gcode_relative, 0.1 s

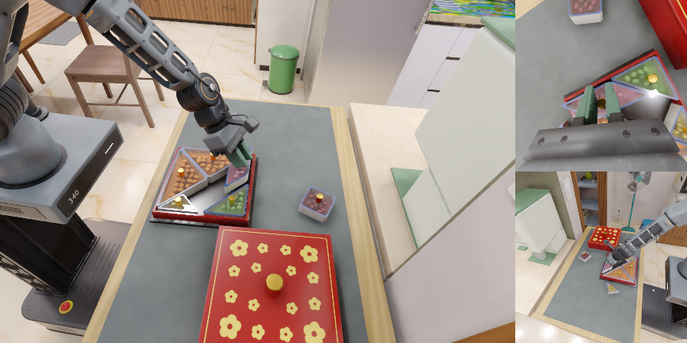R 566 89 106, 54 -15 -83, -26 -97 1, 16. Camera 647 -380 599, -6 66 -75, 99 14 5

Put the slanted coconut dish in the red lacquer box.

G91 G1 X0.0 Y0.2 Z-6.6 A0.0 B0.0 C0.0 S0.0
